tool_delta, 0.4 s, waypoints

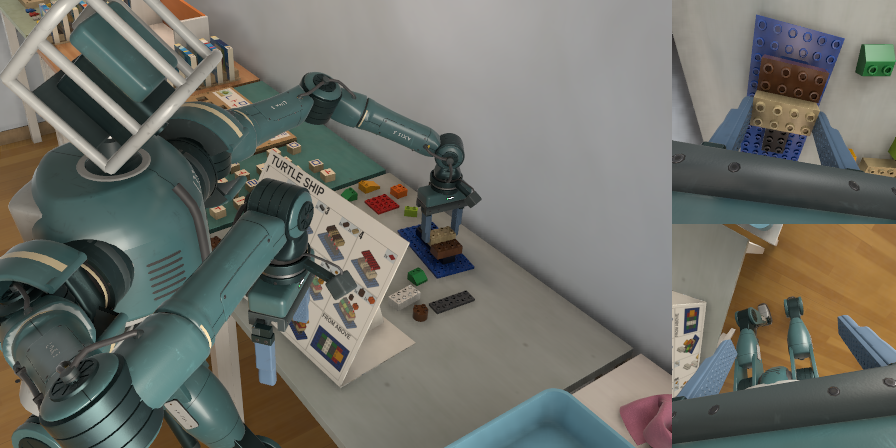R -59 683 717, 0 100 0, -30 0 -95, 110. L 245 976 1383, 0 100 0, -92 0 -39, 63. Base. Camera 1795, 1 57 82, 100 -1 0

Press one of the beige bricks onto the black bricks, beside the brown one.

L503500508500500500487 B500500500
